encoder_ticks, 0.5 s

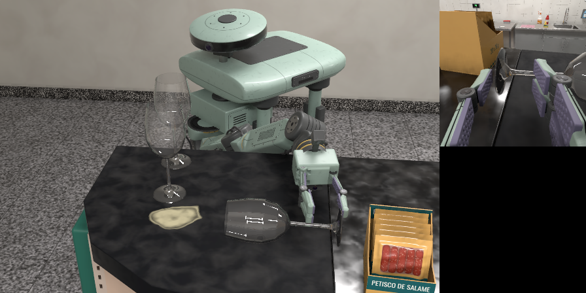R joints -66 117 -65 16 -145 50 32, 533 799 1344, 57 81 -15, 82 -58 0, 50. Torso joints 599. Camera 1208 1377 1955, -53 -70 -48, -79 61 -2
1294,3382,1307,2226,403,2613,2409,50,599

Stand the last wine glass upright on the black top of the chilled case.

1307,3378,1310,2248,407,2618,2411,5,599
